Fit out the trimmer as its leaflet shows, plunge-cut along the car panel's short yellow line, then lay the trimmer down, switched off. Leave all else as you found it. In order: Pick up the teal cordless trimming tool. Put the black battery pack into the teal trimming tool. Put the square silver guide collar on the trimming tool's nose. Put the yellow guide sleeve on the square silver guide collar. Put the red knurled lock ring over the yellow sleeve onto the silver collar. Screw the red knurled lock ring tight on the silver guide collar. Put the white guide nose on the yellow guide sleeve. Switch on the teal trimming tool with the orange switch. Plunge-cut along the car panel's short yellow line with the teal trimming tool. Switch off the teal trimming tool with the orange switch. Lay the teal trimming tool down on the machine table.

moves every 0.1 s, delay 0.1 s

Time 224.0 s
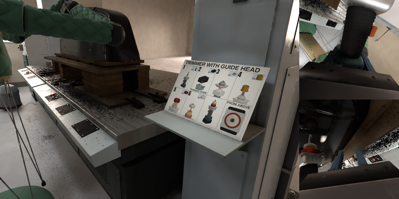C517 R373480637506568574508573432036e448486509 L347447644544554428560423479064e219484656

L472492501
L481494501
L488495500501501500500
L494495499
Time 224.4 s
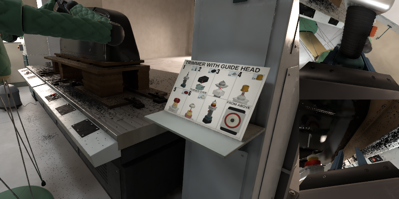C517 R373480637506568573509573432036e448486509 L335446645545554428560423480064e208482653

hold
L499495498501500498500
hold
R499497498
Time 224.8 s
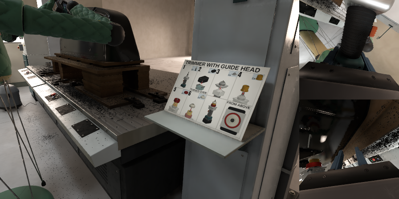C517 R373480637506568573508573432036e448486509 L333445645543554428561423479064e206482653

R497492499499499500500
R495485500498497500500
R491475502497494499500
R488467504496492499500
